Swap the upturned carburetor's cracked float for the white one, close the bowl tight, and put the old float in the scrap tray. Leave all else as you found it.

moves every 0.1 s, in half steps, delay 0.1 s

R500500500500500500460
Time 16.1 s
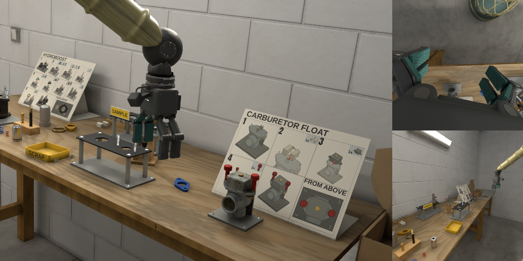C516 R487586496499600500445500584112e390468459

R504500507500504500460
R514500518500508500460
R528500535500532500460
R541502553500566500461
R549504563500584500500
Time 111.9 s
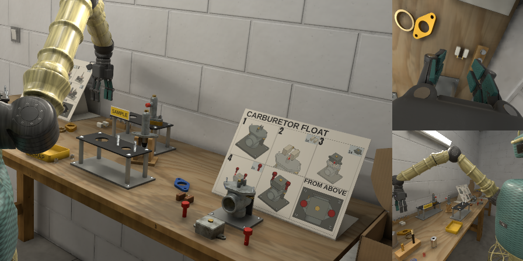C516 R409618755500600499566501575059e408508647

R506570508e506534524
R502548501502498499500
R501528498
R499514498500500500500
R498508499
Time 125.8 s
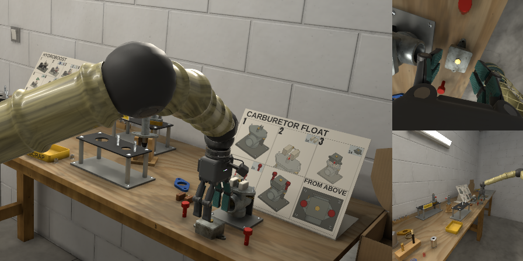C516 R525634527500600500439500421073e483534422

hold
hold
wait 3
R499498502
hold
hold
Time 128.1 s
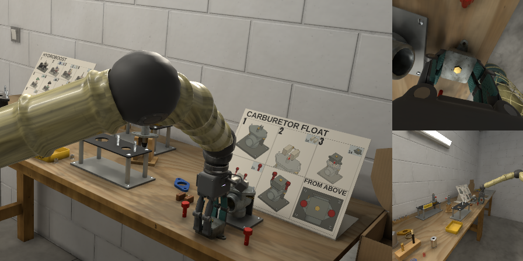C516 R525644527500600500439500421057e485537424

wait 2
R498484501e500500494
R499466502
R503438505
R507414512
R516402523e487472511
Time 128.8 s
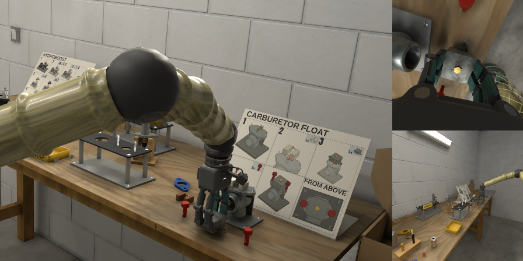C516 R525637527500600500438500421057e484535423

R524406534e491480525
R536416543e494486544
R543424553500498500500e494490559
R549436563e498500574
R554450569e502510584
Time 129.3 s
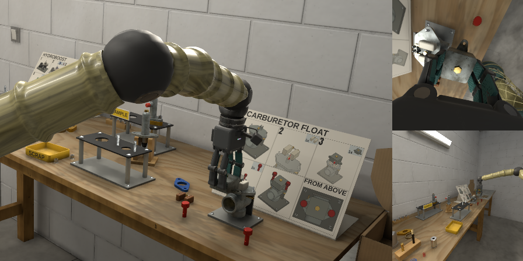C516 R534613537499600500439500421057e481530432

R547480561e504520576
R537504546e506524560
R520522524
R506524508501500498500
R500520500
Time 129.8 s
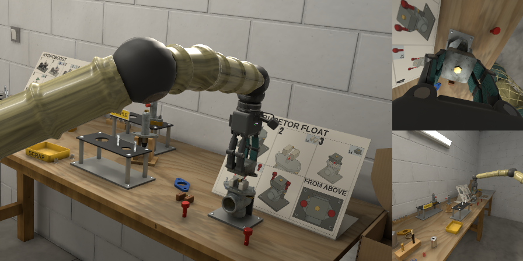C516 R545608551499600500439500421057e482534449

R499510498
hold
hold
hold
R498510501500498500500
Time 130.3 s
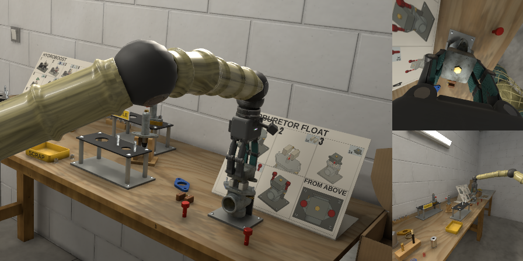C516 R545612551500600500439500421057e483535449

R498520501
R498524499
R498522499
R498520499
R498520499
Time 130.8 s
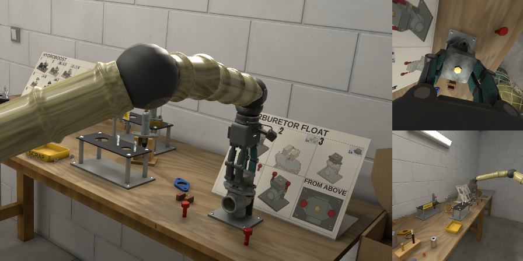C516 R545617551500600501440501420057e483537449

R498516501
R498508501
hold
hold
R498504499500498500515
hold
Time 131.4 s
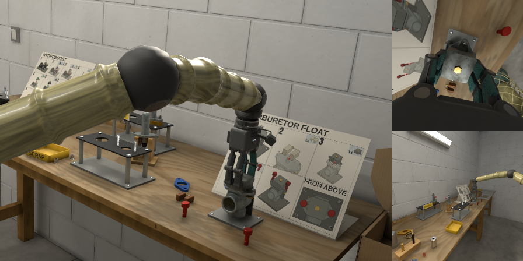C516 R545619551500600500440500420057e484538450

hold
hold
R500488500
R500474500
R499458498500498500500e497490495
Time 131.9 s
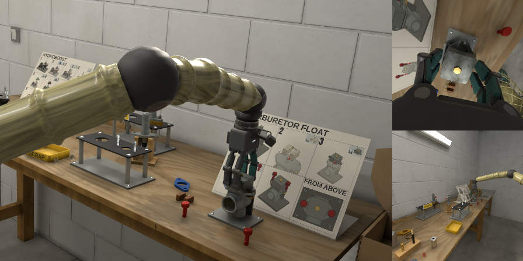C516 R545619551500600500440500420073e484538449

R498444493500494500500e495484488
R502448469500484500462e496482470
R507466436500466500500e503490438
R511494410500454500500e508502413
R513518400500450500500e512512406
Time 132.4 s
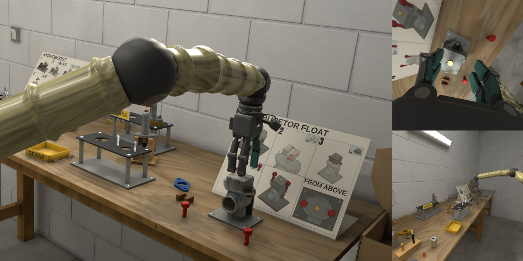C516 R545607544500600500453500412059e483534441

R512536406498450499500e511522408
R509552413498448499500
R508566427500450500500
R506576448500456500500
R504568470498468499500
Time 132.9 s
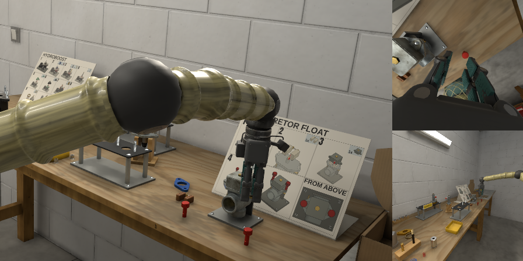C516 R548619519500600501499501400035e486540418

R501548490498484499500e509526490
R496526499
R498514499
R500506500
hold
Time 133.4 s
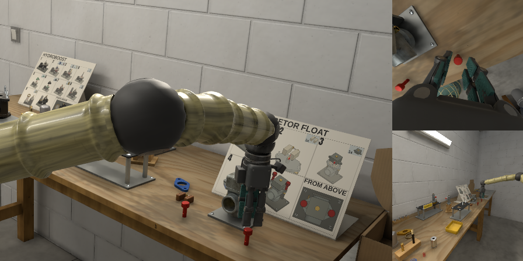C516 R549631515500600500515500401035e488546414

hold
hold
R500508500
R500518500
R500528500
R500530500
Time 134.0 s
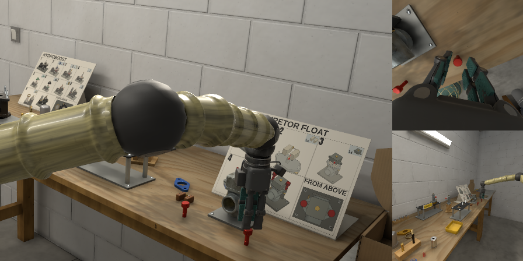C516 R549634515500600500514500401035e489548415

R500524500
R499516502
R498508501
R498504499
hold
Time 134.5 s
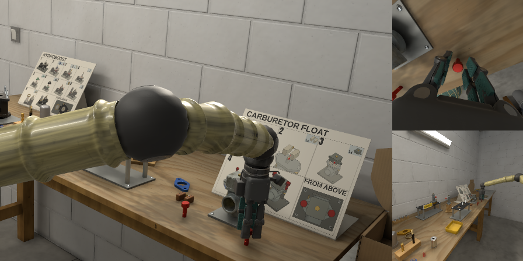C516 R549639515500600500514500401035e489549415

hold
R499500502500500500475
hold
hold
hold
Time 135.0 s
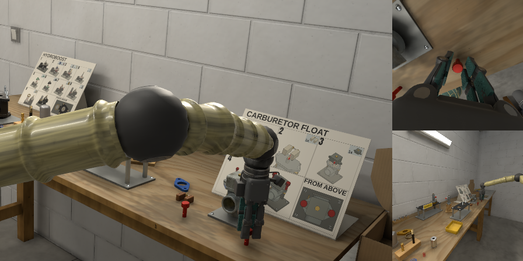C516 R549640515500600500514500401021e489549415

hold
hold
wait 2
R498484501500498500500
R499466504500494500500e497494495
R501440513500480500500e496488501
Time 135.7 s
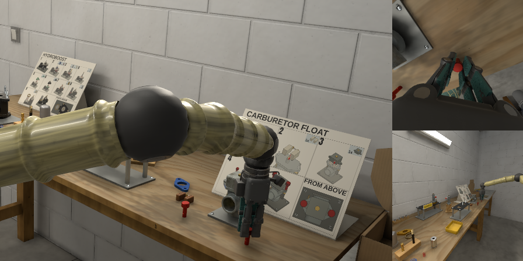C516 R549639515500600500515500401018e489549415

R502420521500464500500e494482513
R504410538500456500500e495478532
R506412554498452499500e495480546
R507418564498450499500
R510424569500452500500
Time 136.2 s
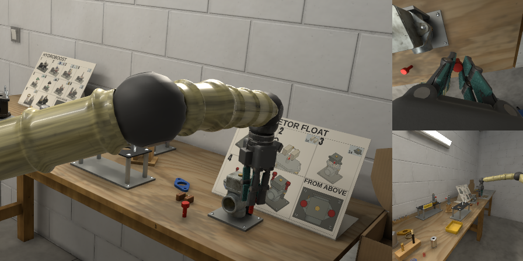C516 R550618523500600500546500411018e488544421

R511430574501454498500
R511440574501456498500
R508462562501468498500e501508565
R505486543500480500500e510530540
R505508520e512534516
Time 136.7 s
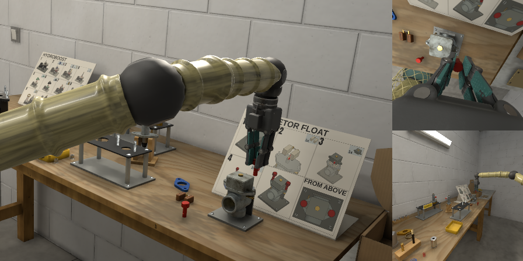C516 R553600543500600500579500439018e488544443

R503520505
R498516499
R496508501
hold
R500502500
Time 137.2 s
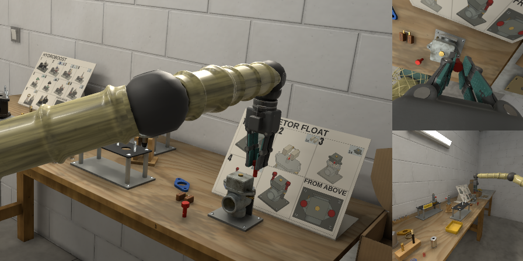C516 R554603544500600500580501440018e489547443

hold
hold
hold
R499510502
R502522501
